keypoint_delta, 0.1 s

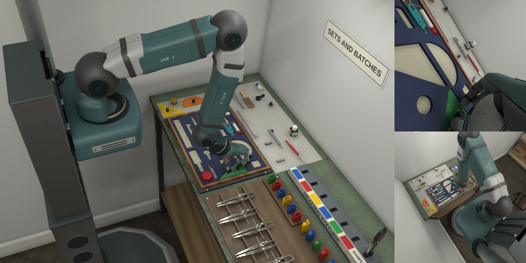R 175 1058 900, 17 97 -18, 88 -7 46, 8, tips 18 30 106, 18 63 108, 7 44 70. Base. Camera 1893, 2 70 72, 100 -3 0

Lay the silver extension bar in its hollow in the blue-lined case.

R500500500504500502496500498t500500500i500500500m500500503 B500500500
